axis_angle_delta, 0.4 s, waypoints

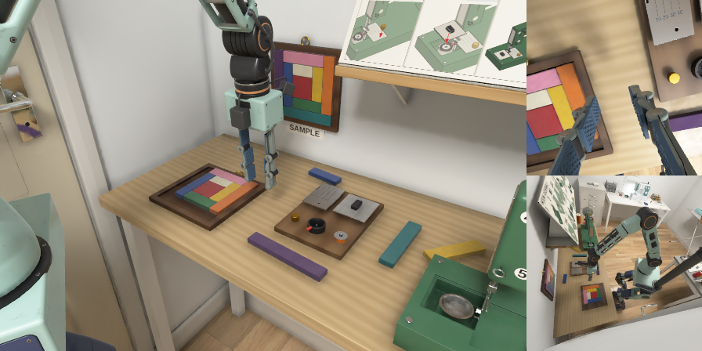R 471 199 850, 5 3 -100, 45 -89 -1, 42. Base. Camera 202 -432 1248, 35 79 -51, 91 -42 -3

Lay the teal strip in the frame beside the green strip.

position: 8.9 -11.8 0.1; rotation: 0.40 -0.91 -0.08 6.7
base: 0.0 0.0 0.0
